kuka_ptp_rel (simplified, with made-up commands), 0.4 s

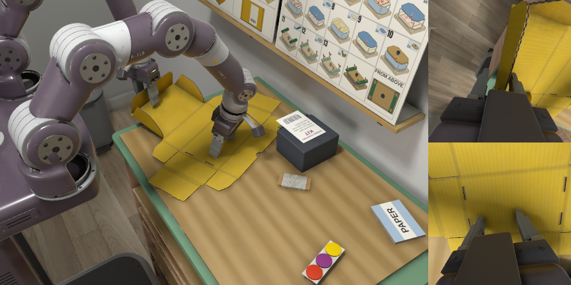R joints -4 43 36 68 23 42 -132, 478 -100 27, -13 25 -96, 88 47 0, 71. L joints -4 32 15 120 6 13 21, 378 162 74, 0 -2 -100, 39 -92 2, 46. Torso joints 753. Base. Camera 43 -857 814, 35 66 -67, 85 -52 -6

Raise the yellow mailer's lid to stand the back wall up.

R: GRIP(70.6)
L: PTP_REL {A1 4.23, A2 -5.67, A3 20.23, A4 -11.56, A5 31.51, A6 -2.89, A7 -35.75}
L: GRIP(33.2)
